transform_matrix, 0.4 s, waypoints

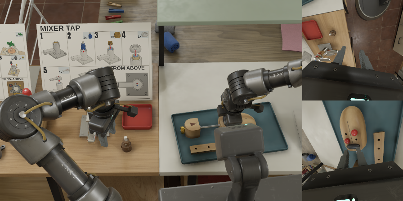R 570 -108 84, 38 1 -92, -92 -4 -38, 24. L 417 299 243, -1 0 -100, -88 47 0, 42. Base. Camera -462 226 1409, 65 -5 -76, -10 -99 -3
right matrix: 0.038 -0.922 0.384 0.570 -0.999 -0.038 0.007 -0.108 0.009 -0.384 -0.923 0.084; gripper: 0.024
left matrix: -0.473 -0.881 -0.006 0.417 -0.881 0.473 -0.005 0.299 0.007 0.003 -1.000 0.243; gripper: 0.042
base: 0.000 0.000 0.000

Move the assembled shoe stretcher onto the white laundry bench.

right matrix: 0.038 -0.916 0.399 0.581 -0.999 -0.038 0.008 -0.082 0.008 -0.399 -0.917 0.071
left matrix: -0.469 -0.883 -0.003 0.418 -0.883 0.469 -0.005 0.300 0.006 0.000 -1.000 0.242
base: 0.000 0.000 0.001
